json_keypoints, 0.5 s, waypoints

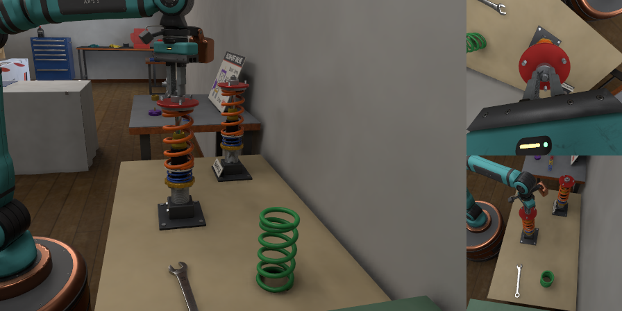R 539 -354 371, 0 -1 -100, -46 89 0, 19. Camera 194 -1256 529, 47 82 -33, 87 -49 3
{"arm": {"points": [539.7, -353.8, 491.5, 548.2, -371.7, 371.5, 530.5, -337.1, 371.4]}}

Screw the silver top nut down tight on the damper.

{"arm": {"points": [541.2, -352.5, 492.2, 546.0, -367.6, 372.2, 537.1, -338.7, 372.1]}}
